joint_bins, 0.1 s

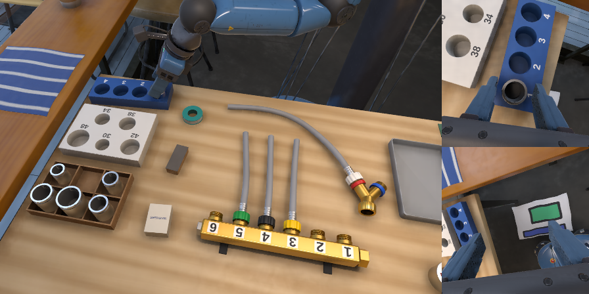R joints -28 33 89 0 -103 -136, 598 62 221, 28 15 -95, -24 -95 -22, 94. L joints 18 7 95 10 -74 160, 572 336 64, 50 -2 -86, -3 -100 0, 52. Torso joints 768. Camera 415 912 610, -1 -58 -82, -100 -1 1

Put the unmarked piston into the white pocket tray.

128 128 128 128 128 128 255 128 128 126 128 130 128 141 128
